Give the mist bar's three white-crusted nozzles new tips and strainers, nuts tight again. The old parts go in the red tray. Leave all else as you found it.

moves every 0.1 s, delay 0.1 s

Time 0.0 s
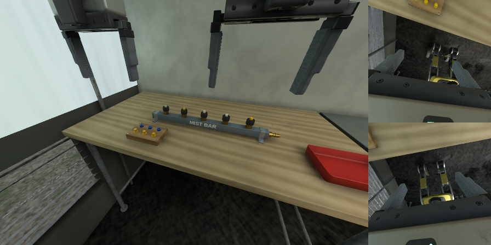C531 R527509297500600500596500472110e578469249 L460510319500600500596500473110e408473272 E516532

hold
R500498500 L500498500
R500491500e500491500 L500491500e500491500
R500482500e500482500 L500482500e500482500
R500476500e500477500 L500476500e500477500
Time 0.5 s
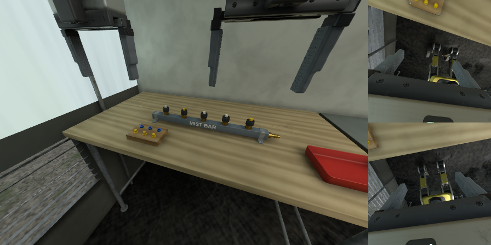C531 R527509297500600500596500472110e578469249 L460509319500600500596500473110e409473272 E516532

R500473500e499477500 L500473500e502477500
R500475500e499478500 L500475500e501477500
R500478500e500478500 L500478500e500478500
R500479500e500478500 L500479500e500478500
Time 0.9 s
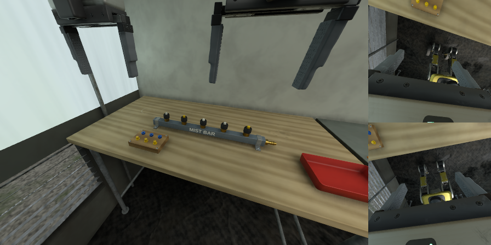C531 R527508297500600500596500472110e577469249 L460508319500600500596500473110e409473272 E516532

R500482500e501479500 L500482500e499479500
R500489500e502483500 L500489500e498484500
hold
hold
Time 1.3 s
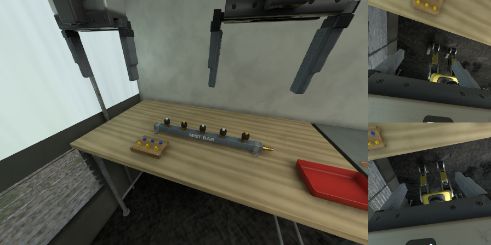C531 R527510297500600500596500472110e578469249 L460510319500600500596500473110e408473272 E516532

hold
hold
hold
B500500502
B500500508
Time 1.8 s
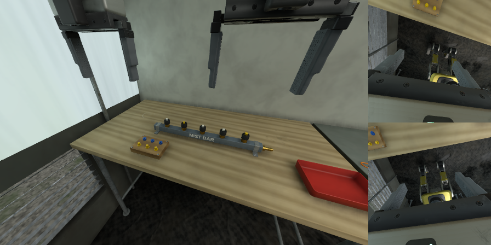C531 R527509297500600500596500472110e578469249 L460510319500600500596500473110e408473272 E516532

B500500517
B500500527
R499500500 B500500536
L499500500 B500500544
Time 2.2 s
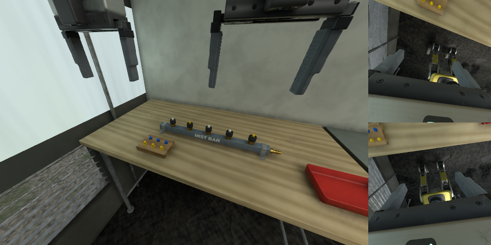C531 R527509297500600500596500472110e578469249 L460510319500600500596500473110e408473272 E516532

B500500552
L499500499 B500500559
B500500566
R499500500 B500500571
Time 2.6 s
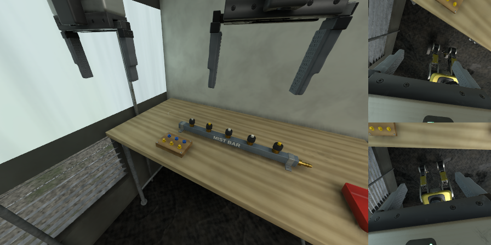C531 R527509297500600500596500472110e578469249 L460510319500600500596500473110e408473272 E516532

B500500576
B500500579
B500500582
B500500583
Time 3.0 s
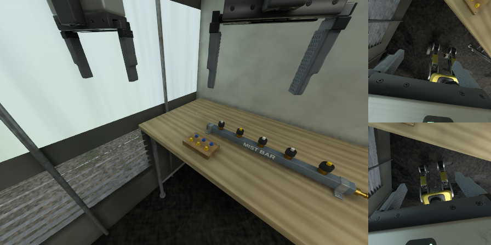C531 R526509298500600500596500472110e578469249 L460510319500600500596500473110e408473272 E516532

L499500500 B500500584
B500500583
B500500581
B500500578
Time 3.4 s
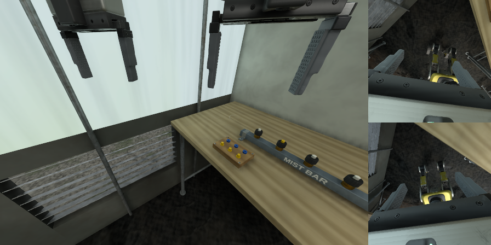C531 R526509298500600500596500472110e578469249 L460510319500600500596500473110e408473272 E516532

B500500575
B500500571
L501500500 B500500565
B500500558
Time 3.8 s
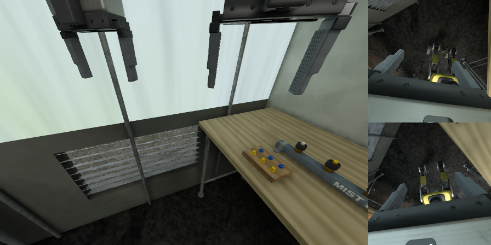C531 R526509298500600500596500472110e578469249 L460510319500600500596500473110e408473272 E516532

B500500550
R501500500 B500500543
B500500534
B500500526
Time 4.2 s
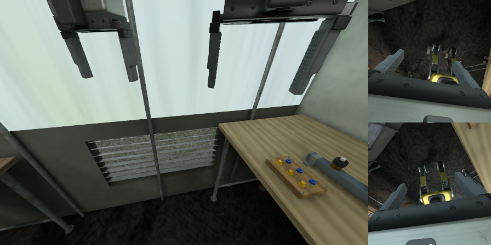C531 R527509298500600500596500472110e578469249 L460510319500600500596500473110e408473272 E516532

L501500500 B500500516
R501500500 L502500501 B500500507
B505500501
B515500500
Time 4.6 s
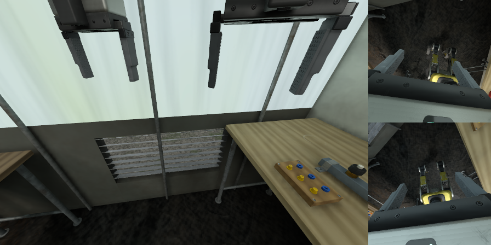C531 R527509298500600500596500472110e578469249 L460510319500600500596500473110e409473273 E516532

L500500501 B528500500
B540500500
B549500500
B557500500
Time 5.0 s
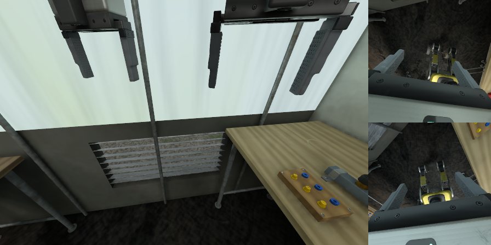C531 R527509298500600500596500472110e578469249 L460510319500600500596500473110e408473272 E516532

B562500500
B566500500
B566500500
B565500500
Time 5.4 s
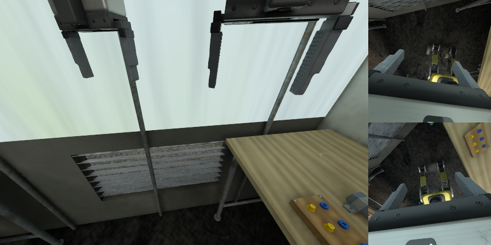C531 R527509298500600500596500472110e578469249 L460510319500600500596500473110e408473272 E516532

B561500500
B556500500
B548500500
B538500500
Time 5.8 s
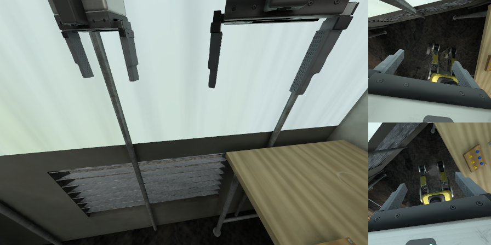C532 R527509298500600500596500472110e578469248 L460510319500600500596500473110e408473272 E516532

B527500499
B515500499
B504500498
B499500493
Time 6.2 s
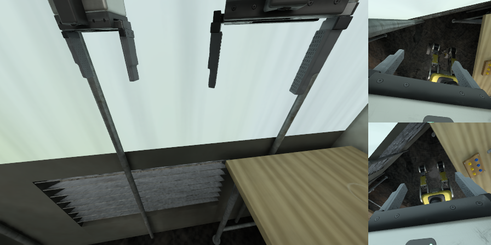C532 R527509298500600500596500472110e578469248 L460510319500600500596500473110e408473272 E516532

B499500484
B500500474
B501500465
R501500499 L501500500 B501500456
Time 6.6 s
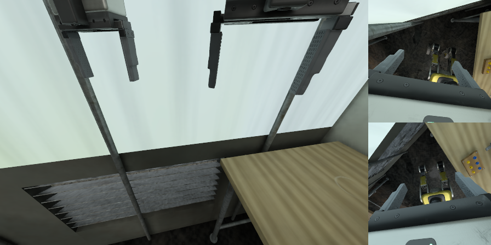C531 R527509298500600500596500472110e578469249 L460510319500600500596500473110e408473272 E516532

B500500448
B500500441
B500500435
B500500429
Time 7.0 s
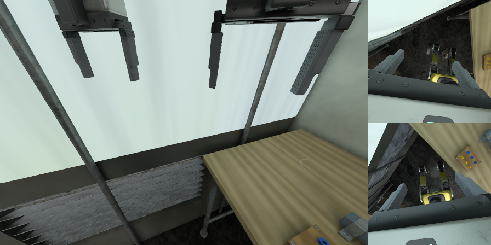C531 R527509297500600500596500472110e578469249 L460510319500600500596500473110e409473272 E516532

B500500424
L501500500 B500500421
R501500500 B500500419
B500500417
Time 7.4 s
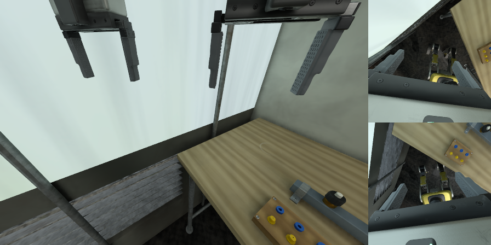C531 R527509297500600500596500472110e578469248 L461510319500600500596500473110e409473272 E516532

B500500416
B500500417
B500500420
B500500423
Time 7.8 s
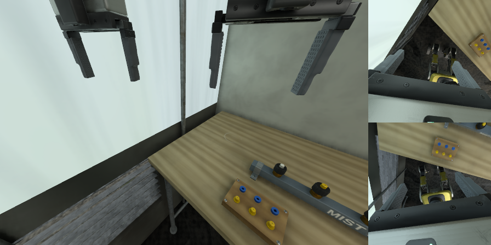C531 R527509297500600500596500472110e578469248 L461510319500600500596500473110e409473272 E516532

B500500426
B500500431
B500500437
B500500443
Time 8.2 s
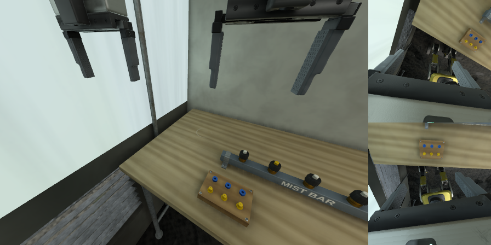C531 R527509297500600500596500472110e578469248 L461510319500600500596500473110e409473272 E516532

R499500500 L499500500 B500500451
B500500459
B500500468
B500500477
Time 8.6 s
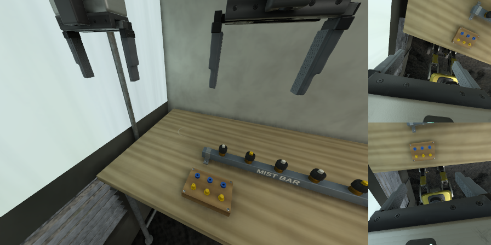C531 R527509297500600500596500472110e578469249 L460510319500600500596500473110e409473272 E516532

L499500500 B500500487
R499500500 L499500499
hold
hold
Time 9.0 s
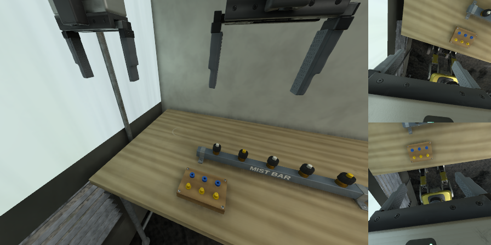C531 R527509297500600500596500472110e578469249 L460510319500600500596500473110e409473272 E516532

hold
hold
E488501
E462503
E428506
